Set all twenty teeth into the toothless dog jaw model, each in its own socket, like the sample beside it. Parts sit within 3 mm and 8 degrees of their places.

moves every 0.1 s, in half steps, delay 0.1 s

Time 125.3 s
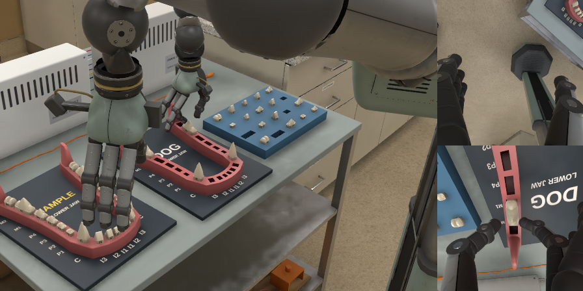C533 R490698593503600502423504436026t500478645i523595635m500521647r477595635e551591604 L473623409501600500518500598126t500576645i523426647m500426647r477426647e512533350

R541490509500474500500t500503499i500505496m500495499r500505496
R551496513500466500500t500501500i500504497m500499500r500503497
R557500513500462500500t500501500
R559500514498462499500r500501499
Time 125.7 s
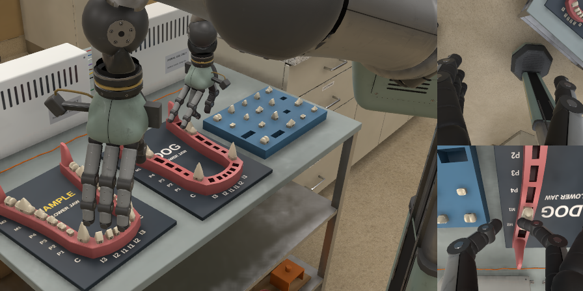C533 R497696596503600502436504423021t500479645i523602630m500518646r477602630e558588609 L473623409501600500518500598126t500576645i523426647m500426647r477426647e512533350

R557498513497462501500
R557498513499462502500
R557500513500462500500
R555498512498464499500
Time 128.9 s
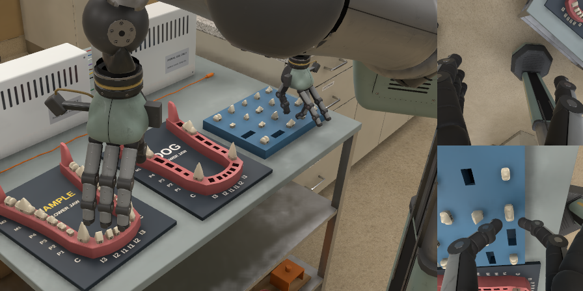C533 R562703613500600500576500435022t500480645i523603629m500519646r477603629e600565615 L473623409501600500518500598126t500576645i523426647m500426647r477426647e512533350

R503530499
R503530499502500501500t500501500m500499500
R501522498t500504500m500495500
R503512499
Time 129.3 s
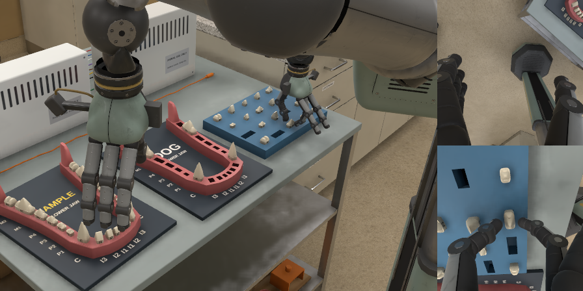C533 R562710612500600500576500435021t500480645i523603629m500519646r477603629e597569615 L473623409501600500518500598126t500576645i523426647m500426647r477426647e512533350

R501504498t500504500m500495500
Rt500504500m500495500
Rt500499500m500498500
Rt500502499i500499501m500496498r500498502
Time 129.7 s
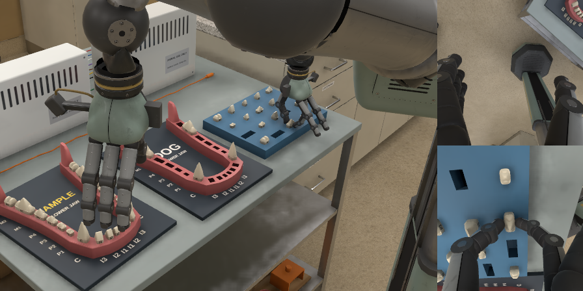C533 R562710613500600500576500435013t500483645i523603629m500514647r477603629e597571615 L473623409501600500518500598126t500576645i523426647m500426647r477426647e512533350

Ri500497503r500495504
Rt500504499i500496504m500496498r500494505
R503500499i500496503m500496499r500494505
hold
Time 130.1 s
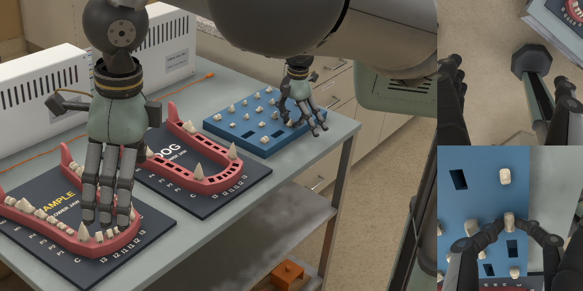C533 R562711613500600500576500435013t500483645i523599632m500513646r477598633e597571615 L473623409501600500518500598126t500576645i523426647m500426647r477426647e512533350

Ri500499501r500495503
hold
hold
hold
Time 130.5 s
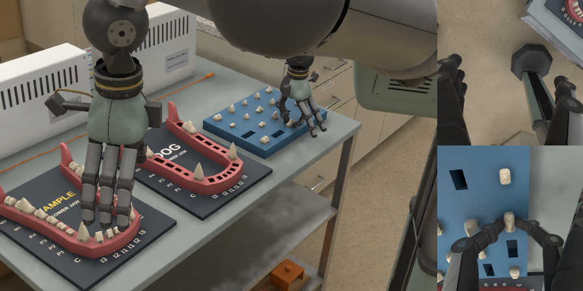C533 R562711613500600500576500435012t500484645i523596635m500514646r477592637e597571615 L473623409501600500518500598126t500576645i523426647m500426647r477426647e512533350

hold
hold
R501498498
R501494498
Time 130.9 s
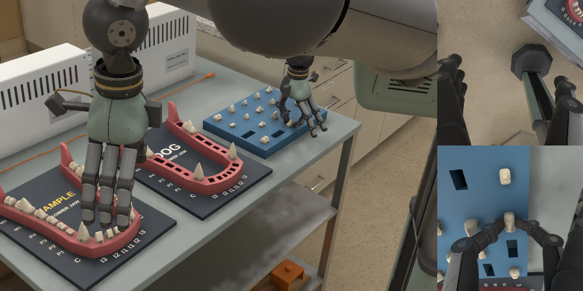C533 R562711613500600500576500435012t500484645i523597634m500514646r477592637e597571615 L473623409501600500518500598126t500576645i523426647m500426647r477426647e512533350

R501486498
R501480498
R501476498
R499470497500502500500
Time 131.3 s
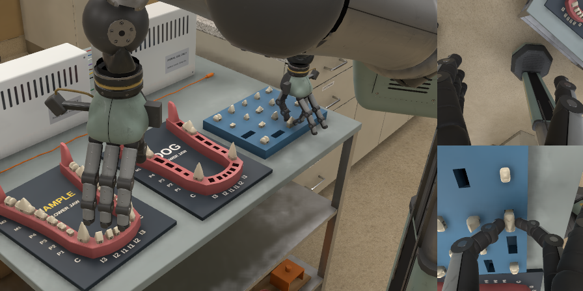C533 R562708612500600500576500435012t500484645i523597634m500514647r477592637e598569615 L473622409501600500518500598126t500576645i523426647m500426647r477426647e512533350

R485454488500508500500
R468438477500514500500
R447438465500524500500
R431450455500532500500
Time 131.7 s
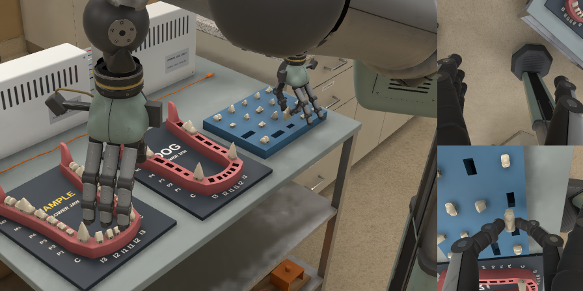C533 R557697609500600500570500429012t500484645i523597634m500514647r477592637e601564615 L473622409501600500518500598126t500576645i523426647m500426647r477426647e512533350

R419470448500536500500
R417488448500538500500
R416498445500538500500
R417500448502538501500e429544501
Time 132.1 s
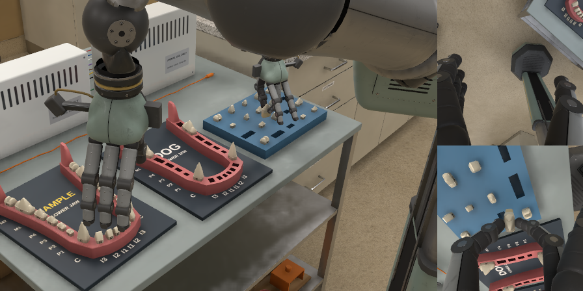C533 R540692598500600500548500412012t500484645i523597634m500514647r477592637e595569616 L473623409501600500518500598126t500576645i523426647m500426647r477426647e512533350

R419498448502538501500e422540497
R417498448502538501500
R420500445500538500500
R418498446500538500500
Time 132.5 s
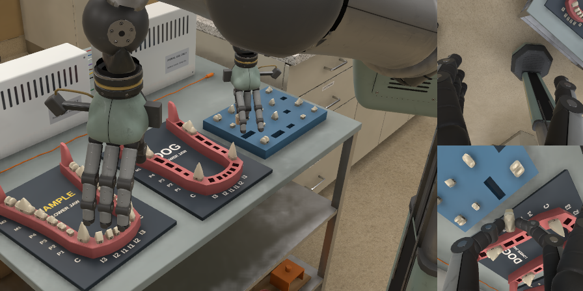C533 R522692587500600501521501402012t500484645i523597634m500514647r477592637e579578615 L473623409501600500518500598126t500576645i523426647m500426647r477426647e512533350

R417498448502538501500
R417498448502538501500
R418498446502538501500
R418498446502538501500e412526461
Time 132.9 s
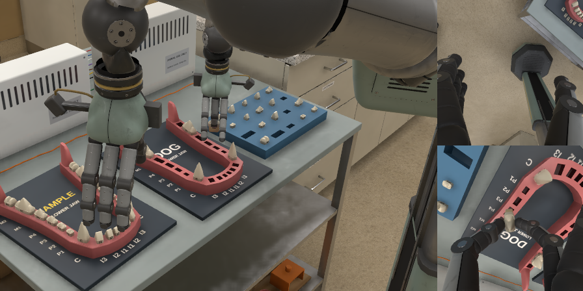C533 R503692575500600501493501400012t500484645i523597634m500514647r477592637e562586610 L473623409501600500518500598126t500576645i523426647m500426647r477426647e512533350

R419500448500538500500
R417500448500538500500
R419506448502538501500
R421512449501536503500
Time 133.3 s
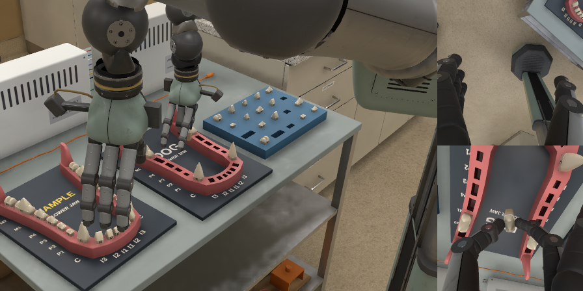C533 R485692564501600501465502406012t500484645i523597634m500514647r477592637e544592601 L473623409501600500518500598126t500576645i523426647m500426647r477426647e512533350

R435526457502530501500
R451536467500524500500
R471532481499514502500
R489520494501506503500
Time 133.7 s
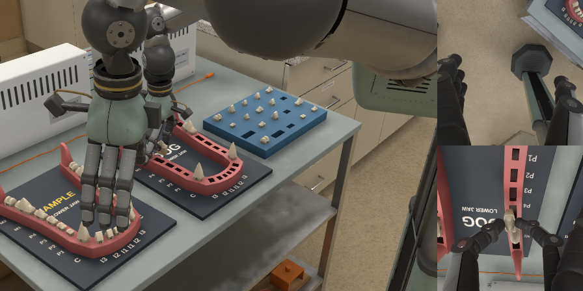C533 R472699555502600501446502416012t500484645i523597634m500514647r477592637e530598588 L473623408501600500518500598126t500576645i523426647m500426647r477426647e512533350

R500508500
hold
R502498501
hold
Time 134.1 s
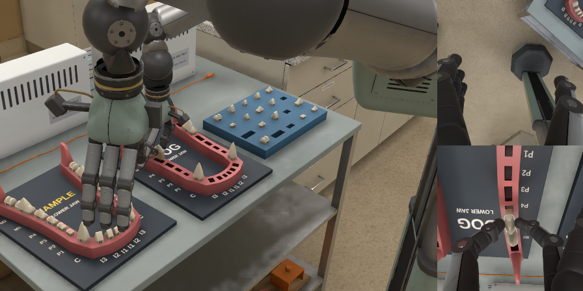C533 R471700555501600502444502417012t500484645i523597634m500514647r477592637e529599586 L473623409501600500518500598126t500576645i523426647m500426647r477426647e512533350

hold
R504502501497500503500
R506504502495498507500
R506506502
R504506500
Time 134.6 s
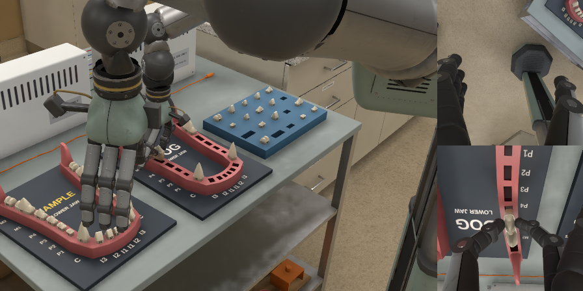C533 R471701555499600501445500417012t500484645i523597634m500514647r477592637e531600587 L473623408501600500518500598126t500576645i523426647m500426647r477426647e512533350

R502508501
R500508500
R503506499
R503508499
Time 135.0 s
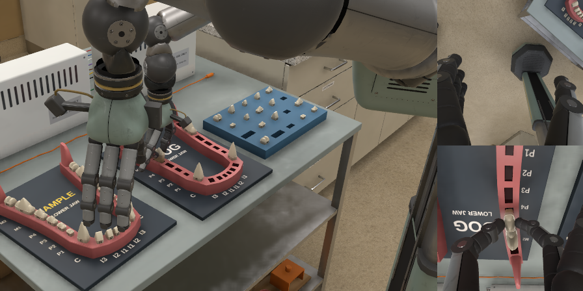C533 R471703555498600500445499416012t500484645i523597634m500514647r477592637e531600587 L473623409501600500518500598126t500576645i523426647m500426647r477426647e512533350

R502508501
R502508501
R502508501
R503510499
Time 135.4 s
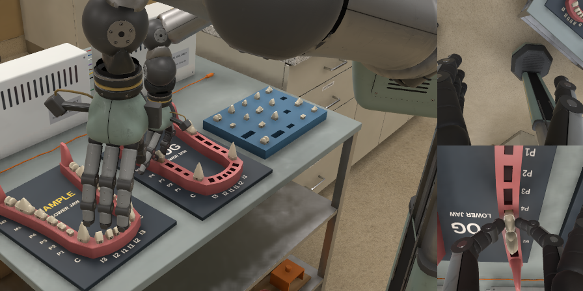C533 R471705555498600500445499416012t500484645i523597634m500514647r477592637e531601586 L473623409501600500518500598126t500576645i523426647m500426647r477426647e512533350

hold
hold
hold
Rt500501499m500498499
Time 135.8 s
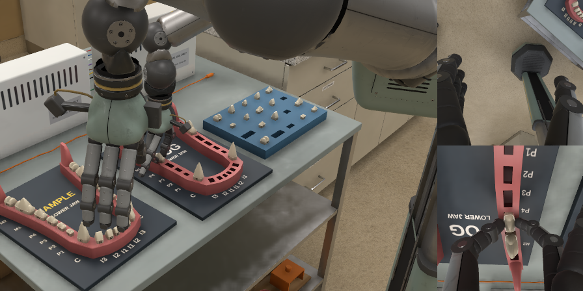C533 R471707555498600500445499416012t500484645i523597634m500514647r477592637e531602586 L473623409501600500518500598126t500576645i523426647m500426647r477426647e512533350

R502496501t500500499m500499500
Rt500499500m500501500
hold
R504496501t500499500m500501500
R504492501t500498500m500502500
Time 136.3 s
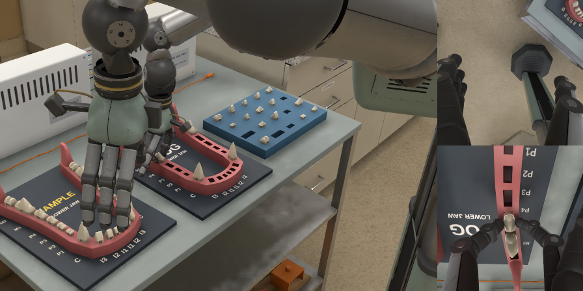C533 R471706555498600500445499416015t500482645i523597634m500515647r477592637e531602586 L473623409501600500518500598126t500576645i523426647m500426647r477426647e512533350

R502486501t500497500i500501499m500504500r500502499
R503478499i500503497r500506496
R507464503500502500500i500505496r500507496
R514458509500506500500i500504497r500507495
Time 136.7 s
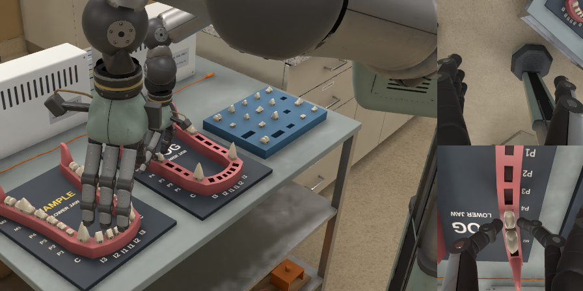C533 R471704555498600500445499416020t500480645i523596635m500518647r477595635e531601587 L473623409501600500518500598126t500576645i523426647m500426647r477426647e512533350

R527468525500512500500
R545484540498520499500i500504496r500502498e535484537
R564494556498530499500r500501499
R575496562500534500500
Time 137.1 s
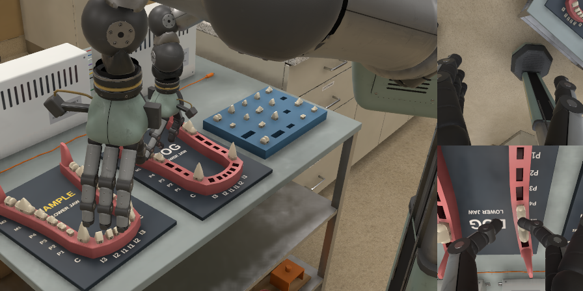C533 R475697558498600500440499420022t500480645i523600632m500519647r477601630e537597594 L473623408501600500518500598126t500576645i523426647m500426647r477426647e512533350

R578500565500536500500r500501499
R575500567500536500500
R579500568501536498500
R576498565500536500500
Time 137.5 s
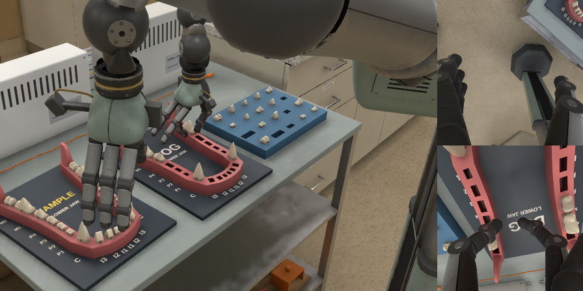C533 R490697572498600500421499438022t500480645i523602629m500519647r477602629e553594605 L473623409501600500518500598126t500576645i523426647m500426647r477426647e512533350

R578498565500538500500
R578498565498536499500
R578498565498536499500
R577498567500536500500
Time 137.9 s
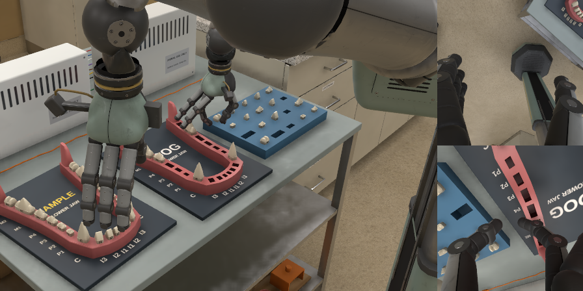C533 R509697589499600500406499465022t500480645i523602629m500519647r477602629e570588612 L473623409501600500518500598126t500576645i523426647m500426647r477426647e512533350

R576500565500536500500
R576500565500536500500
R578498565500536500500
R578498565500536500500
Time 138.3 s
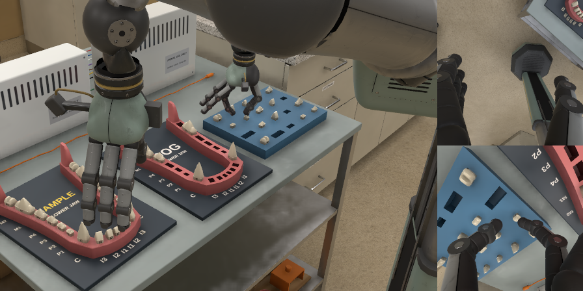C533 R525697604499600500400499492022t500480645i523602629m500519647r477602629e584579615 L473623409501600500518500598126t500576645i523426647m500426647r477426647e512533350

R576498565500536500500
R576498565500536500500
R578498565500536500500
R578498565500536500500
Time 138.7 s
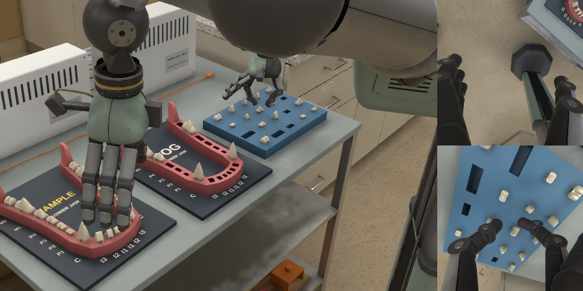C533 R542697618499600500402499520022t500480645i523602629m500519647r477602629e593570616 L473622409501600500518500598126t500576645i523426647m500426647r477426647e512533350

R578498565500536500500
R576498565500536500500
R577500563500536500500
R573504562500534500500
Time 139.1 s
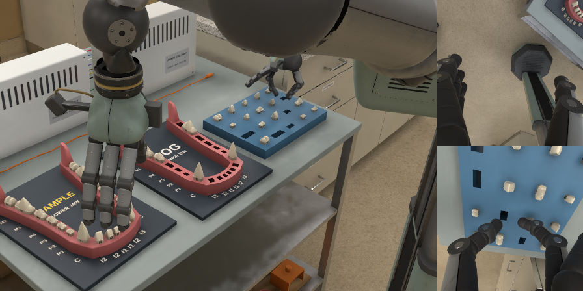C533 R558697633500600500411500546022t500480645i523602629m500519647r477602629e599564615 L473622409501600500518500598126t500576645i523426647m500426647r477426647e512533350

R559512552500528500500
R546522536500522500500
R527522519500512500500
R512514509503506499500
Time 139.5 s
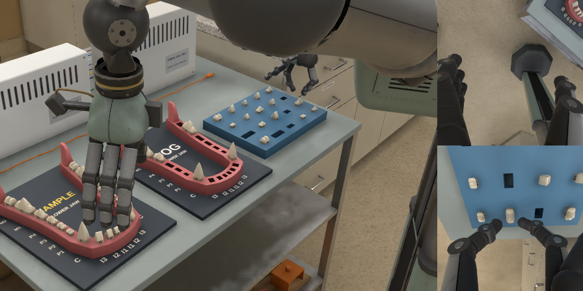C533 R571701645500600499423500564022t500480645i523602629m500519647r477602629e600564615 L473622409501600500518500598126t500576645i523426647m500426647r477426647e512533350

R504506501
hold
hold
hold
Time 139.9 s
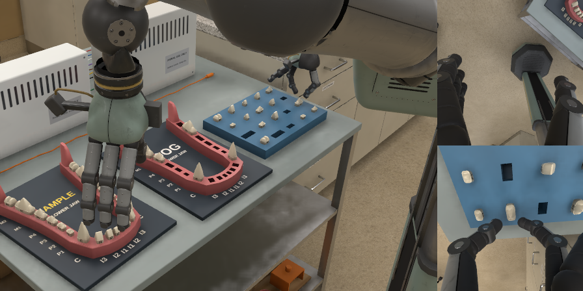C533 R572703646500600500425500566022t500480645i523602629m500519647r477602629e599566615 L473623409501600500518500598126t500576645i523426647m500426647r477426647e512533350

R499510497499498502500
R498522499
R498530499500498500500
R500530500t500501500m500498500
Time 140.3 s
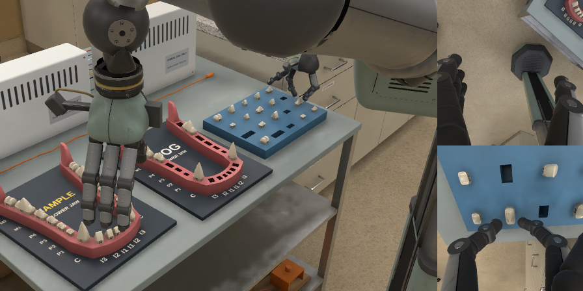C533 R572706646500600500424500565022t500480645i523602629m500519647r477602629e598568615 L473622409501600500518500598126t500576645i523426647m500426647r477426647e512533350

R503522499t500504500m500495500
R503512497m500495500
R501504498t500504500m500494500
Rt500502500m500495500
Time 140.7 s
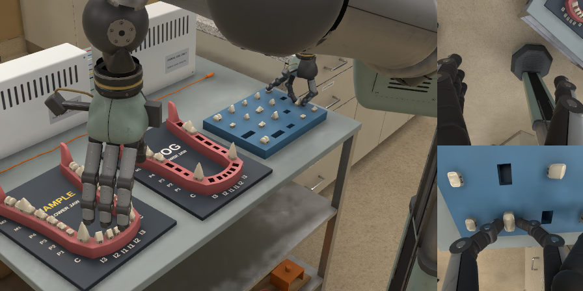C533 R572711647500600500424500565015t500482645i523602629m500515647r477602629e596572615 L473622409501600500518500598126t500576645i523426647m500426647r477426647e512533350

Rt500499500m500498500
Rt500503499i500498502m500496498r500498502
Ri500496503r500495504
Ri500495504r500494505
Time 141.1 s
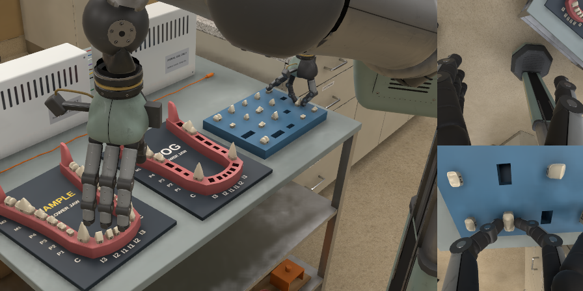C533 R572711647500600500424500565013t500482645i523602630m500513646r477602630e596573615 L473623409501600500518500598126t500576645i523426647m500426647r477426647e512533350

Ri500495504m500496499r500495504
Rr500495504
Ri500496503r500496503
Ri500496503r500497502
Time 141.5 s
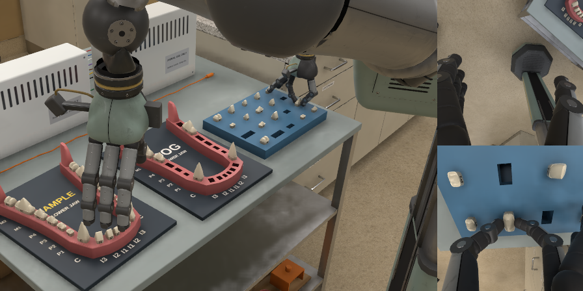C533 R572711647500600500424500565012t500483645i523596634m500513646r477595635e596573615 L473623409501600500518500598126t500576645i523426647m500426647r477426647e512533350

hold
hold
R501498498
R501496498
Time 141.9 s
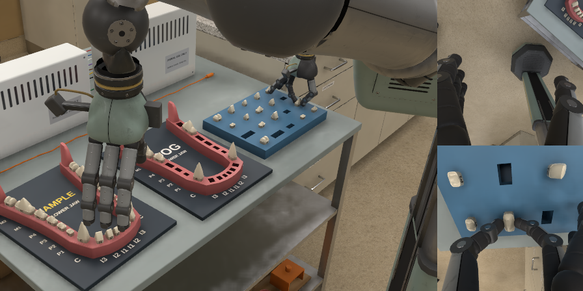C533 R572711647500600500424500565012t500483645i523593636m500513646r477593637e596573615 L473623409501600500518500598126t500576645i523426647m500426647r477426647e512533350

R501492498
R501486498
R501482498
R501476498
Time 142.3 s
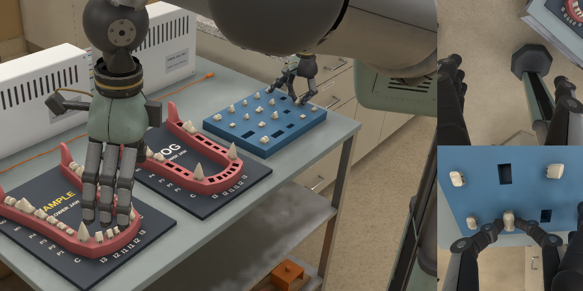C533 R572709647500600500424500565013t500483645i523593637m500513647r477593637e596572615 L473622409501600500518500598126t500576645i523426647m500426647r477426647e512533350

R500470496500498500500
R488456487500492500500
R474444478500486500500
R456452462500476500500
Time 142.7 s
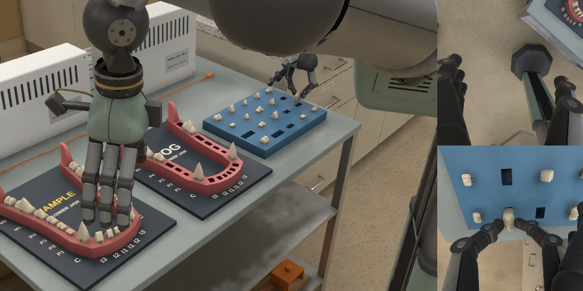C533 R570701645500600500421500562013t500483645i523593637m500513647r477593637e598566615 L473622409501600500518500598126t500576645i523426647m500426647r477426647e512533350

R442468449498468499500
R434484443498464499500
R432494442500462500500
R430500442500462500500
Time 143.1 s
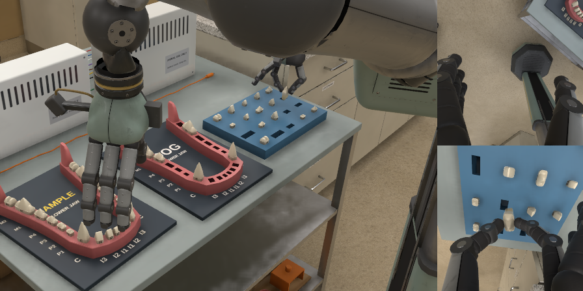C533 R557696634500600500409500541013t500483645i523593637m500513647r477593637e599563615 L473623409501600500518500598126t500576645i523426647m500426647r477426647e512533350

R432498442498464499500
R432498442498462499500
R434498443500462500500
R431498440500462500500
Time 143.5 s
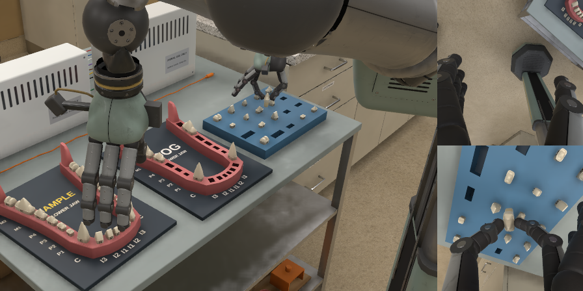C533 R542696622501600499401501514013t500483645i523593637m500513647r477593637e594569616 L473622409501600500518500598126t500576645i523426647m500426647r477426647e512533350

R431498440500462500500e458536499
R432498442500462500500e448534497
R430498442500462500500e446536495
R433500441501462498500
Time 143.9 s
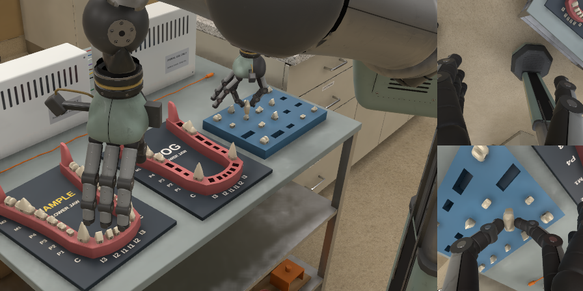C533 R527695610501600500401501485013t500483645i523593637m500513647r477593637e586576615 L473623409501600500518500598126t500576645i523426647m500426647r477426647e512533350

R432498442501462498500
R432498442500462500500
R432498442500464500500
R434500443500464500500
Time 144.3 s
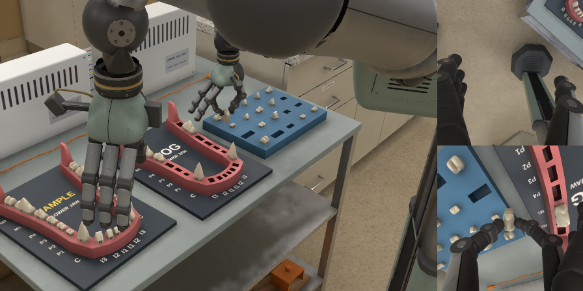C533 R512696597501600500410501457013t500483645i523593637m500513647r477593637e574585613 L473623409501600500518500598126t500576645i523426647m500426647r477426647e512533350

R435502446500464500500
R445510454500468500500
R460520464502476501500
R477520476502486501500
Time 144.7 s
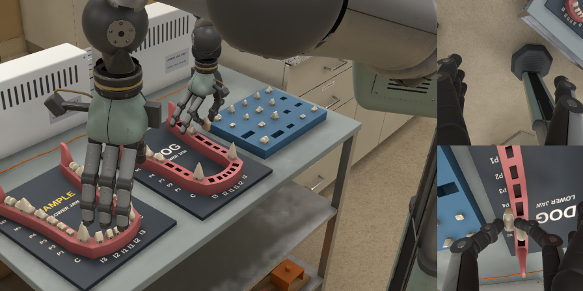C533 R498697586502600501423502436013t500483645i523593637m500513647r477593637e560591608 L473623409501600500518500598126t500576645i523426647m500426647r477426647e512533350

R491512490
R499506497
R503502499499500502500
hold
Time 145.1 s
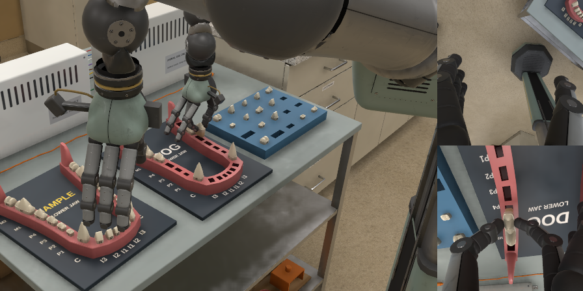C533 R496700584502600501426502433013t500483645i523593637m500513647r477593637e556594606 L473623409501600500518500598126t500576645i523426647m500426647r477426647e512533350

hold
hold
R502502501502500501500
R502506501
R503506499
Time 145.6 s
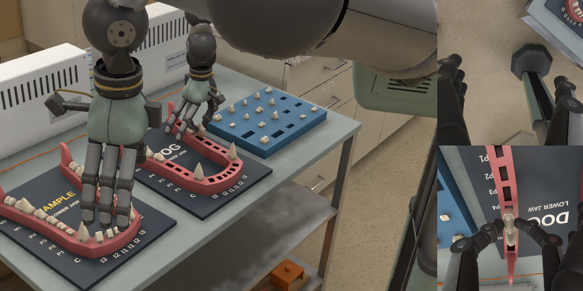C533 R496701584501600502426502433013t500483645i523593637m500513647r477593637e556594606 L473623409501600500518500598126t500576645i523426647m500426647r477426647e512533350

R503506499
R503506499
R503506499
R500508500
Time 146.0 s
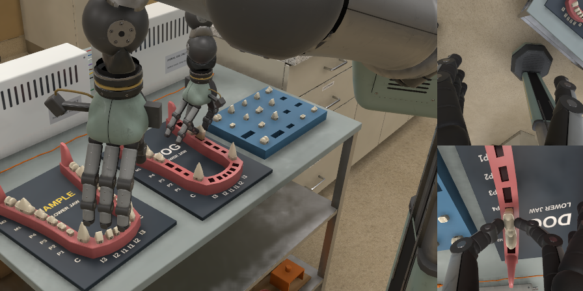C533 R496702584501600502426502433013t500483645i523593637m500513647r477593637e556595605 L473623409501600500518500598126t500576645i523426647m500426647r477426647e512533350

R502510501
R503510499
R503508499
R501508498
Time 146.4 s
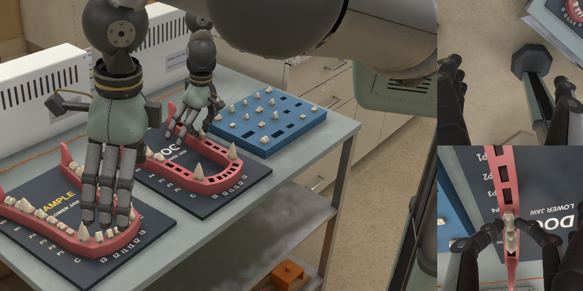C533 R496704584501600502426502433013t500483645i523593637m500513647r477593637e556596605 L473623409501600500518500598126t500576645i523426647m500426647r477426647e512533350

R501508498
R503504499
hold
hold
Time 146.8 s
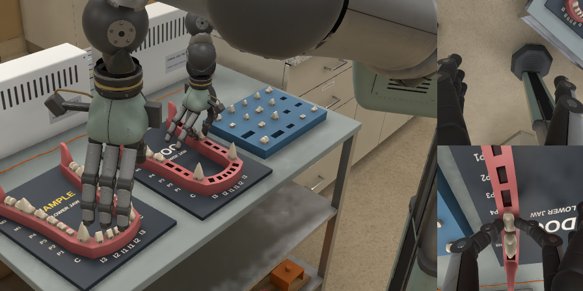C533 R496707584501600502426502433013t500483645i523593637m500513647r477593637e556597604 L473623409501600500518500598126t500576645i523426647m500426647r477426647e512533350

Rt500502499m500498499
Rt500500499m500499500
Rt500499500m500501500
R500496500t500499500
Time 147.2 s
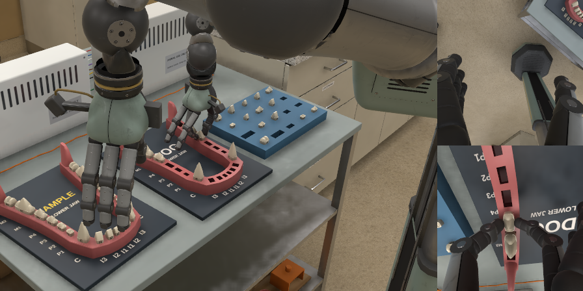C533 R496706584501600502426502433013t500482645i523593637m500513647r477593637e556597604 L473623409501600500518500598126t500576645i523426647m500426647r477426647e512533350

R502494501t500499500m500501500
R503492499t500498500m500502500
R503484499t500497500m500503500
R502476501t500499500i500502498m500504500r500502498
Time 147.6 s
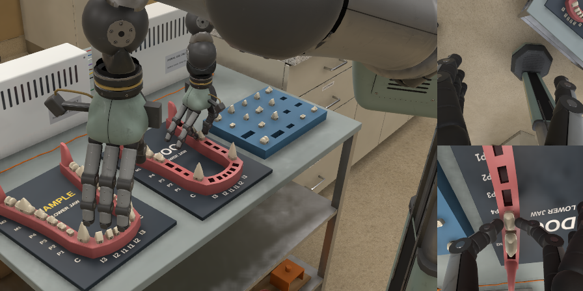C533 R496706584501600502426502433016t500481645i523593637m500515647r477593637e556597605 L473623409501600500518500598126t500576645i523426647m500426647r477426647e512533350

R505466504500496500500i500506496r500506496
R512464509500490500500i500507495r500507494
R521474518500480500500i500506495r500506495
R529488526500470500500i500504497r500503497
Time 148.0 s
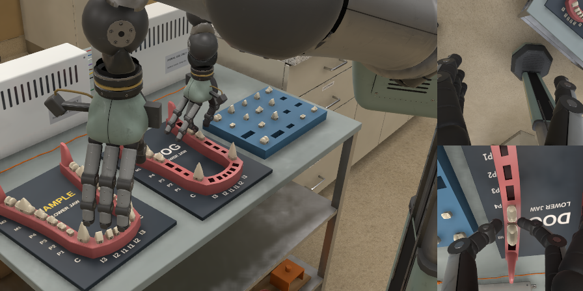C533 R497699585501600502428502430021t500480645i523598633m500518647r477599632e558593607 L473623409501600500518500598126t500576645i523426647m500426647r477426647e512533350

R533496532500466500500r500502498
R535498537499464502500
R538498536497462501500e529476515
R538498536498462499500r500506495
